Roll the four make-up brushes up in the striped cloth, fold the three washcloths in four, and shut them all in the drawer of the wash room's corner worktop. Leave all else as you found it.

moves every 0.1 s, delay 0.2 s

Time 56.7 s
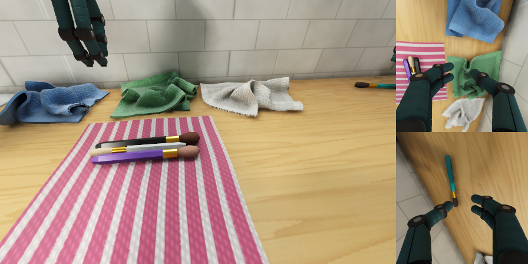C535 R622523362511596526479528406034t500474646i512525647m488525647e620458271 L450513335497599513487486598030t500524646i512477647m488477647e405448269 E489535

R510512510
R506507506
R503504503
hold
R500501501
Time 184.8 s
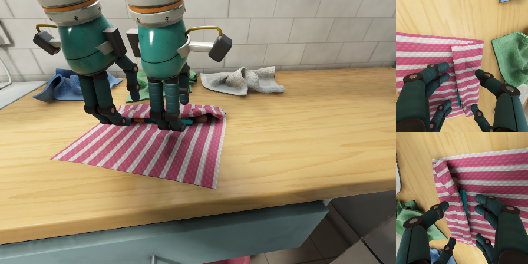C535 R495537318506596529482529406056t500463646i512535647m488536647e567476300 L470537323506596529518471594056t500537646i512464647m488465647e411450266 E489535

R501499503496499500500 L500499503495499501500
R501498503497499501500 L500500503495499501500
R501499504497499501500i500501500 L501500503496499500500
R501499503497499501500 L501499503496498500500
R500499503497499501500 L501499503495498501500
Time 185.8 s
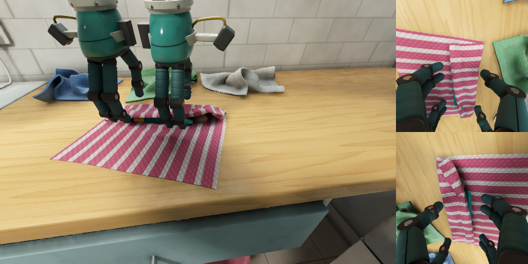C535 R496536321503599516485516402071t500455646i512543647m488543647e568476300 L471536325502599512514488598069t500544646i512458646m488458647e418452270 E489535

R501499503497498500500 L500500503495498500500
R501499503496498501500 L500499503496499500500
R501499504496499501500 L500500503497499501500
R501500503497499501500 L501501502497499501500
R501500503497499500500 L501503501
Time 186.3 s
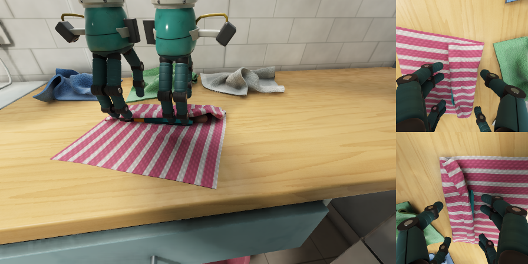C535 R496535323501600509488510401071t500455646i512543647m488543647e569476300 L471536327501600504511496599069t500544646i512457646m488458647e422454272 E489535

R501501503 L500503501498500500500
R500503502499500500500 L500504501
R500505501499500501500 L500505500
R500506500 L500506500
R500506500 L500506500
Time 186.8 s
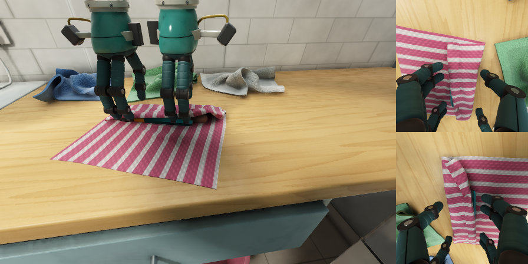C535 R497536324501600505489506401071t500455646i512543647m488543647e569476300 L471538327500600500511500599069t500544646i512457646m488458647e425456273 E489535

R500506500 L500505500
R500506500 L500505500
R500505500 L500504500
R500505500 L500503500
R500503500
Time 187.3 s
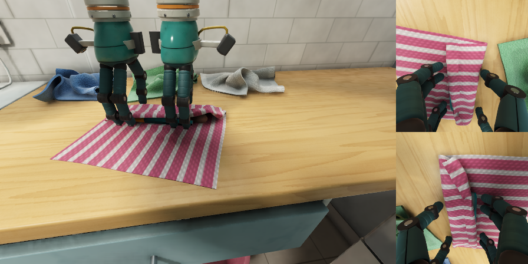C535 R497540324500600505489505401071t500455646i512543647m488543647e569478300 L471540327500600500511500599069t500544646i512458646m488458647e425458273 E489535

L500501500
hold
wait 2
R500500501t500508500i500492500m500492500 L500500501t500492500i500509500m500508500
Rt500512500i500488500m500488500 Lt500488500i500512500m500512500
R500500502t500512500i500488500m500488500 L500500502t500488500i500512500m500512500
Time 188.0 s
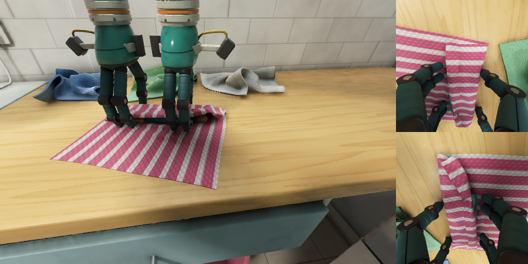C535 R497541324500600505489505401071t500456646i512543647m488543647e569479300 L471541327500600500511500599069t500544646i512458646m488458647e425458273 E489535

R501500502t500512500i500488500m500500499 Lt500492500i500501500m500507500
R501501502501500499500t500512497i500492498m500491498 L501501501t500487497i500510498m500508498
R501501502t500524493i500482496m500481496 L501501502t500475493i500519496m500517496
R501501502t500533488i500474492m500473493 Lt500467489i500527494m500525493
R501502502t500530490i500475494m500475494 L500503500t500470490i500526494
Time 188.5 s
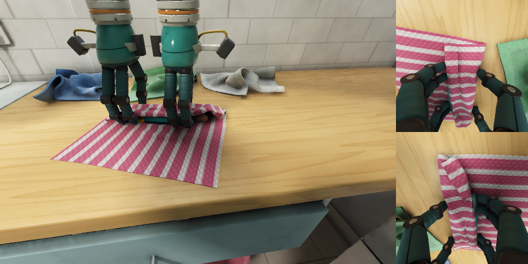C535 R497541325501600506489506401054t500465646i512535647m488536646e568479300 L471541328500600500511499599055t500537646i512464646m488466647e426459273 E489535

R501507503500500500500t500519494m500479495 L500506502t500478493i500522495m500519495
R500504505501500500500t500506500i500490499m500489499 L500504504t500492499i500512498m500510498
R501503504t500499504i500494501m500494501 L500503503t500500503i500506500m500504501
R501501502501500500500t500495505i500499502m500499502 Lt500504505i500503502m500500503
R501502502t500493505i500502502m500501502 Lt500507505i500500502m500498503
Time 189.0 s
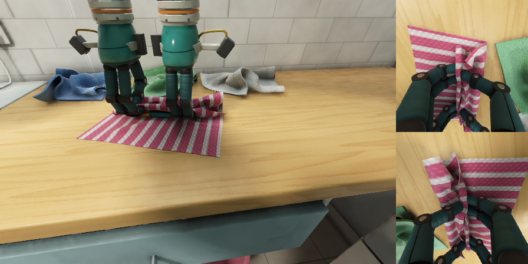C535 R497540326501600507489507401002t500494637i512512642m488513642e568479300 L472541329500600500511500599002t500506637i512486643m488489642e427459274 E489535

Rt500493505i500502502 Lt500508505i500499502m500497502
Lt500506504i500500501m500499501
Rt500494504m500500501 Lt500506504i500500501m500499501
Rm500501501
Rt500493504i500501501 Lt500506504i500500501
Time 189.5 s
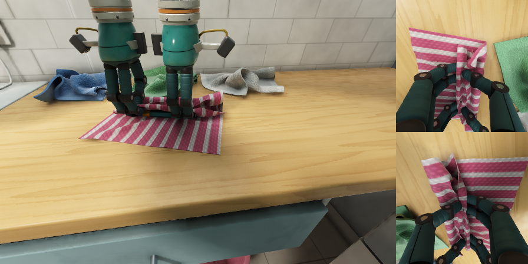C535 R497540327501600508489508401006t500491641i512514645m488514645e568479300 L472540329500600501511499599006t500509641i512485645m488487645e427459274 E489535

L500504502500500500500
Lt500506503
hold
Rm500500501 L499503501t500510503i500495501m500494501
Rm500500501 Lt500518503i500488501m500488501
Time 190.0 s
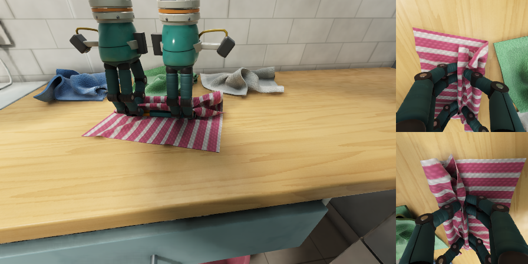C535 R497540327501600508489508401009t500489643i512515646m488515646e568479300 L472541330500600501511499599009t500512643i512485646m488486646e427459274 E489535

Rt500486503i500507500m500508501 Lt500519502i500487500
Rt500481502i500510500m500513500 Lt500516500i500493500m500493500
Rt500482501m500510500 Li500499500
Rt500487500m500505500 Li500501500
Lt500499500
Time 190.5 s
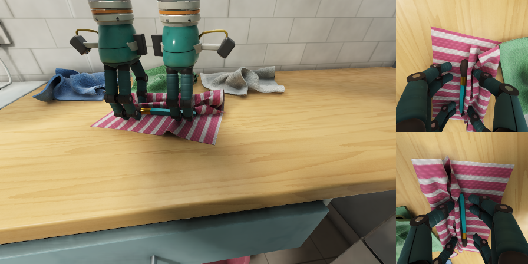C535 R497540327501600508489508401031t500474645i512522646m488524647e568479300 L471541329500600501511499599041t500532646i512473647m488475647e427459274 E489535

Rt500497500m500499500 Lt500494500
Rt500500501 Lt500493500
Rt500502501 Lt500494500
Rt500504500
Rt500505500
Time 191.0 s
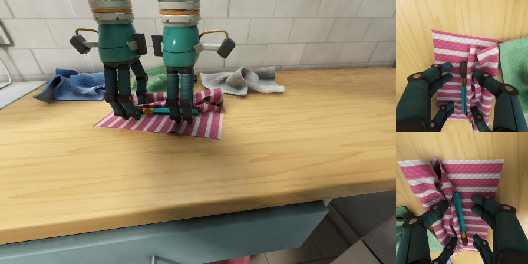C535 R497540327501600508489508401042t500466646i512525647m488525647e569479300 L471541330500600501511499599038t500529645i512474647m488474647e427459274 E489535

Rt500505500
Rt500504500
hold
hold
hold
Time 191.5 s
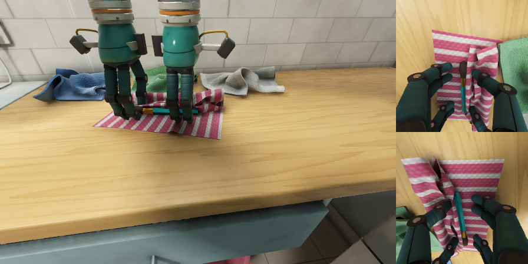C535 R497541327501600508489508401036t500472646i512525647m488525647e568479300 L471541329500600501511499599036t500527645i512474647m488474647e427459274 E489535

hold
hold
hold
hold
hold
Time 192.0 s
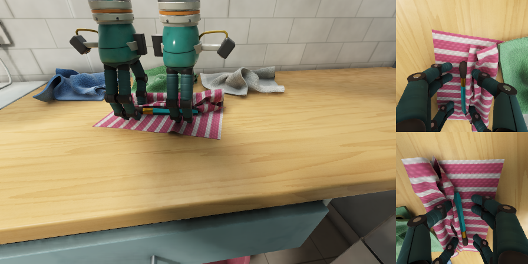C535 R497541327501600508489508401035t500473646i512525647m488525647e568479300 L471541329500600501511499599036t500527645i512474647m488474647e427459274 E489535

R500500500
R500499500 L500499500
R500498500
L500499500
hold
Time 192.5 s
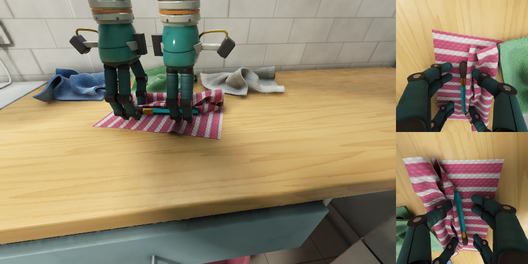C535 R497540327501600507489508401035t500473646i512525647m488525647e568479300 L471541329500600501511499599036t500527645i512474647m488474647e427459274 E489535

R500500500
hold
hold
hold
hold
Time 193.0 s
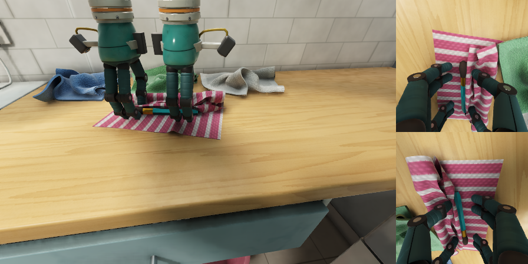C535 R497540327501600507489508401035t500473646i512525647m488525647e568478300 L471541329500600501511499599036t500527645i512474647m488474647e427459274 E489535

R500500500t500497500i500504500m500504500 L500500500t500503500i500497500m500497500
R500499500 L500499500
R500497500 L500497500t500503500
R500494500 L500495500
R500492500 L500492500
R500490500 L500490500
R500488500 L500488500
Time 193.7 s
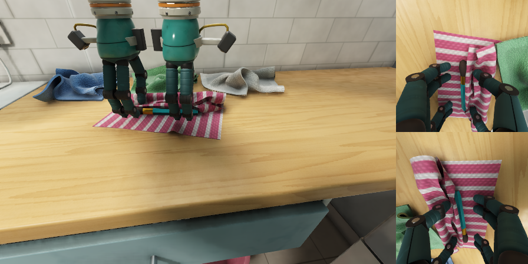C535 R497538327501600507489508401042t500470646i512529647m488529647e569478300 L471539329500600501511499599042t500530645i512471647m488472647e427458274 E489535

R500486500 L500486500
R500484500 L500483500
R500482500 L500482500
R500481500 L500482500
R500482499 L500482500
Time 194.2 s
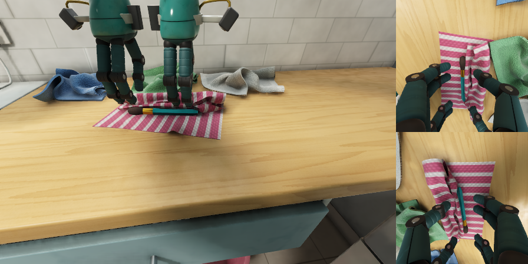C535 R497530327501600508489508401042t500470646i512529647m488529647e569474300 L471531330500600501511499599042t500530645i512471647m488471647e426454273 E489535

R500484500 L501484500
R500488500 L500488500
R500492500 L500492500
R499496500 L500496500
hold
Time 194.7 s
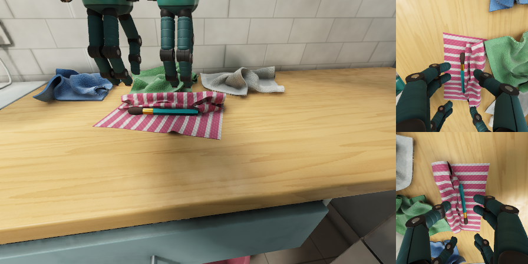C535 R497522327501600508489508401042t500470646i512529647m488529647e569470301 L471523330500600501511499599042t500530645i512471647m488471647e426450272 E489535

R500500500
L500500500
hold
Rt500505500i500496500m500496500 Lt500496500i500505500m500504500
R501501499t500506500i500495500m500495500 L499501500t500495500m500505500
R503503498i500495500m500495500 L497503499t500495500i500506500m500505500
R506507495498501500500t500504499i500498500 L494508497499501500500t500499500i500501500m500501500
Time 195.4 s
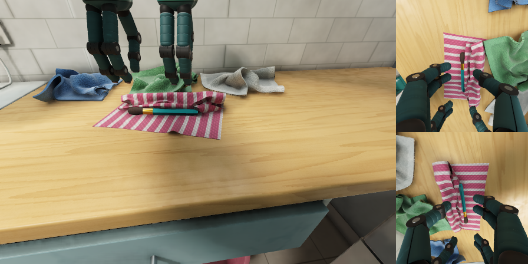C535 R497521327501600508489508401038t500472646i512527647m488527647e568469301 L471522330500600501511499599038t500528645i512473647m488473647e425449272 E489535

R509511492497502501500t500511496i500492498m500492498 L491511496499502500500t500493498i500506498m500506498
R513515490497503501500t500501500i500498500m500498500 L487515496499503500500t500498500i500502500m500502500
R516517489497503500500 L485517495499503501500t500492498i500506499m500506499
R516519488496503500500m500502501 L484519494499503501500t500501501i500499501m500499501
R516518489496503501500 L485518494499503500500
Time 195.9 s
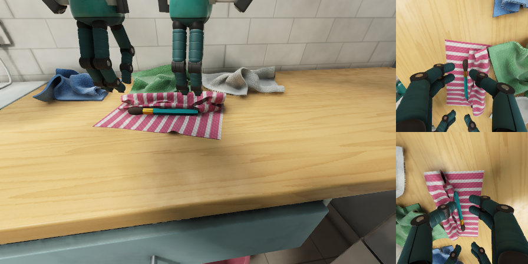C535 R502527322500600504486504401024t500480644i512521646m488521646e574472300 L467528328500600499514501599026t500522645i512479646m488479646e422451271 E489535

R513517490497503501500t500499500 L488518495499503500500
R511517492498502500500 L491516497i500499500m500499500
R507516495 L495514498
R503513498499501500500 L498512499500501500500
R501511499 L499510500
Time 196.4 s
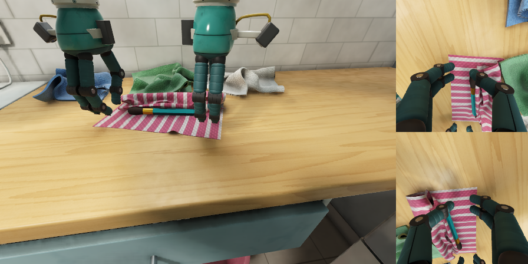C535 R510537317500600498481498402028t500477646i512522646m488522647e582478298 L460537325499600498519502598027t500523645i512478647m488478647e417456270 E489535

R500509500 L500508500
R500506500 L500505500
R500504500 L500503500
Re500497500
hold
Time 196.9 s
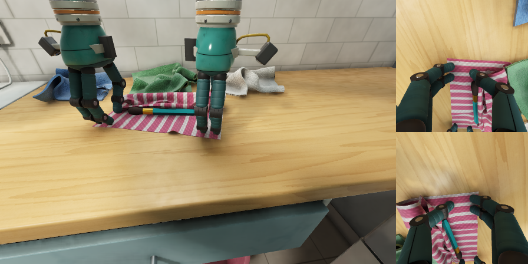C535 R510541317500600498480497402028t500477646i512522646m488522647e583481298 L460541325499600498520502598027t500523645i512478647m488478646e417459270 E489535

hold
L500501500
Rt500499500
hold
hold
R500501500 L500501500
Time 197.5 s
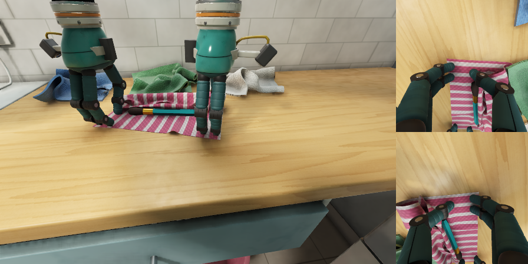C535 R510542317500600498481498402028t500477645i512522646m488522647e583481298 L460542325499600498519502598027t500523645i512478647m488478646e417459270 E489535

hold
L500502500
hold
Rt500499501
hold
Rt500503501i500496500m500496500 Lt500496500i500504500m500504500
R501502502t500511500i500490500m500489500 L500501501t500493500i500507500m500507500
R501502503t500510497i500493498m500492498 L500501503t500491497i500507498m500507498
R501502503t500520491i500485494m500485494 L501501503t500481492i500515495m500515495
Rt500525487i500480491m500480491 L501501503t500476488i500520492m500520492
R500499503t500520490 L501500503i500516494m500516494
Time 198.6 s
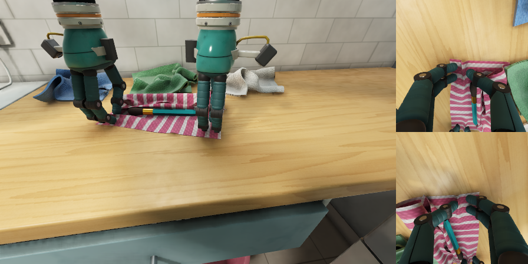C535 R510542318500600498481498402011t500486644i512514645m488514646e583481298 L460542326499600498519502598013t500515644i512485645m488485645e418459270 E489535

R501499504t500511495i500490496m500490496 L501499503t500488495i500512496m500511496
R501500503t500508497i500492498m500490497 L500500503t500488495i500512495m500510496
R501500503t500507497i500494498m500491497 L500501503i500512495
R500500502t500506498i500495499m500492498 Lt500490496i500511496m500509497
Rt500503500i500497500m500495499 L500500500t500494497i500509497m500505498
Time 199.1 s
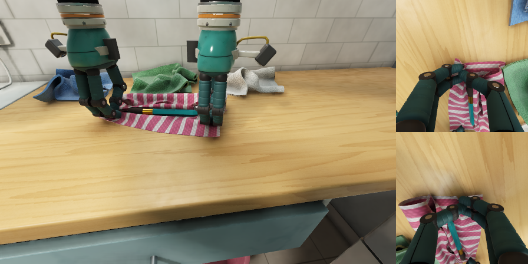C535 R511542319500600497481497402000t500500639i512502642m488504643e583481298 L460542327499600498520502598000t500502640i512493644m488496643e419460271 E489535

Rt500499502i500500501m500498500 Lt500498500i500507498m500500501
Rt500498502i500500501m500499500 Lt500500501i500504499m500498502
Rt500497502i500501501m500500501 Lt500502502i500502500m500497502
Rt500496502i500502501 Lt500503502m500497502
Rt500496502i500502501m500501500 Lt500504502i500501500
Rt500499501i500499500m500498499 Lt500500501i500504499m500500501
Rt500508497i500493497m500492497 Lt500492496i500510496m500507497
Rt500517491i500486493m500485493 Lt500483490i500516492m500514493
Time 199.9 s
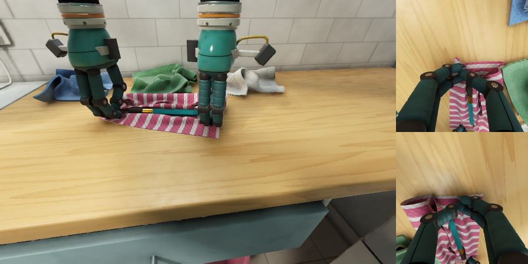C535 R511542319500600498481498402000t500496642i512505645m488505645e582481298 L460542327499600498519502598000t500504642i512493646m488495645e419460271 E489535

Rt500518489i500484492m500484492 Lt500481489i500518491m500515492
Rt500517490m500485492
R500500500
R500499500m500486492 L500499500m500514493
R500498500i500487493 L500498500
R500497500 L500497500
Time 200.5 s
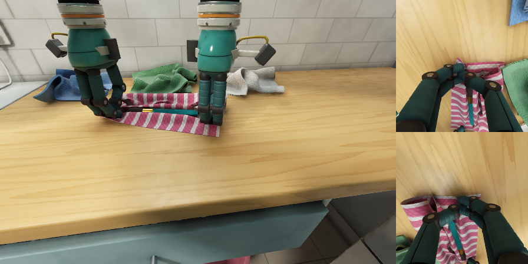C535 R511542319500600498481497402000t500501641i512501644m488501644e582481298 L460542327499600498519502598000t500500641i512495645m488498644e419460271 E489535

R500496499 L500496499t500484490i500517491
R500495497 L500495497
R499495495 L499494495
R498495494 L499495494i500518491
R498496493 L499496494
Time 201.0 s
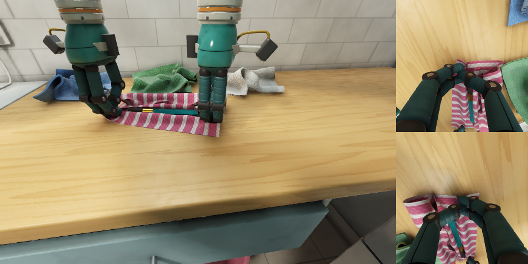C535 R511540319500600498481498402000t500501641i512501644m488501644e583480298 L460541327499600498519502598000t500500641i512495645m488498644e419459271 E489535

R499497494 L498497495
Ri500487493 L499498496m500514492
R500499498 L500500498499500500500
R500500499
hold
